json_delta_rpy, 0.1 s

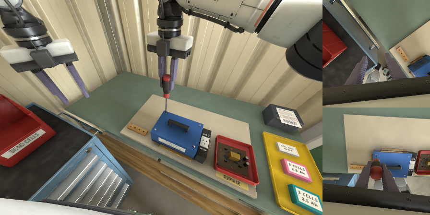R 509 38 261, 0 0 -100, -39 -92 0, 29. L 400 350 256, 0 0 -100, 68 -74 0, 53. Base. Head 8 45. Camera 150 11 497, 70 10 -71, 14 -99 0

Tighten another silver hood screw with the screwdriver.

{"right": {"position": {"x": -0.5, "y": 0.1, "z": -0.3}, "rotation": {"roll": 0.1, "pitch": 0.0, "yaw": -12.2}, "grip": 0.00}}
